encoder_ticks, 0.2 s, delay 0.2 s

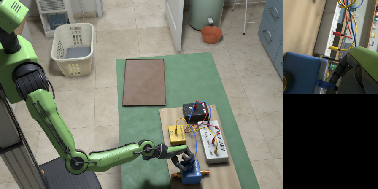R joints 6 47 80 -29 -20, 558 -596 92, 31 -83 -46, 94 33 3, 0, tips 17 36 106, 19 56 108, 7 44 64, -10 42 57. Torso joints 757. Base. Camera 57 -1200 1336, 29 63 -72, 89 -45 -3
2113,2588,2964,1713,1822,0,17,36,106,19,56,108,7,44,64,-10,42,57,757,0,0,2048

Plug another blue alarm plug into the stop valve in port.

2111,2589,2962,1715,1821,16,17,26,108,17,69,108,7,44,73,-10,40,68,757,0,0,2048
